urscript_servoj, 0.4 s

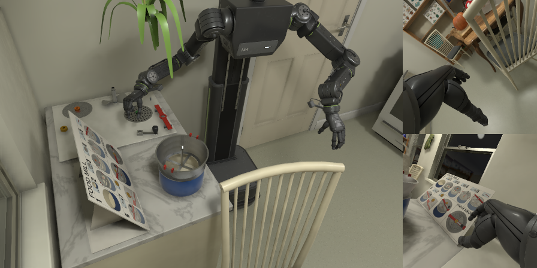R joints -44 1 62 116 69 -24 -12, 185 -580 143, 57 -21 -79, 45 -73 51, 26, tips 13 13 104, 13 65 105, 5 37 63, -8 34 55, -18 33 50. L joints 48 44 -66 107 28 -72 62, 533 160 133, 0 0 -100, -100 0 0, 81, tips 13 10 103, 18 -89 104, 3 -89 105, -11 -90 102, -24 -88 86. Torso joints 814. Base. Camera 1179 -667 898, -70 28 -65, 33 94 6
servoj([-0.7637, 0.0090, 1.0894, 2.0243, 1.1985, -0.4264, -0.2180]) # right
rq_move(173) # right
set_thumb([0.013, 0.013, 0.104]) # right
set_index([0.013, 0.065, 0.105]) # right
set_middle([0.005, 0.037, 0.063]) # right
set_ring([-0.008, 0.034, 0.055]) # right
set_little([-0.018, 0.033, 0.050]) # right
servoj([0.8298, 0.7626, -1.1604, 1.8707, 0.4815, -1.2504, 1.0809]) # left
rq_move(0) # left
set_thumb([0.013, 0.010, 0.103]) # left
set_index([0.018, -0.089, 0.104]) # left
set_middle([0.003, -0.089, 0.105]) # left
set_ring([-0.011, -0.090, 0.102]) # left
set_little([-0.024, -0.088, 0.086]) # left
set_torso([0.814])
set_base([0.000, 0.000, 0.0000])

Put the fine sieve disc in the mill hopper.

servoj([-0.6497, -0.0255, 1.2537, 1.9193, 0.9017, -0.5038, 0.1496]) # right
set_index([0.013, 0.066, 0.105]) # right
set_middle([0.005, 0.036, 0.062]) # right
set_little([-0.017, 0.033, 0.050]) # right
set_base([0.000, 0.000, 0.0002])
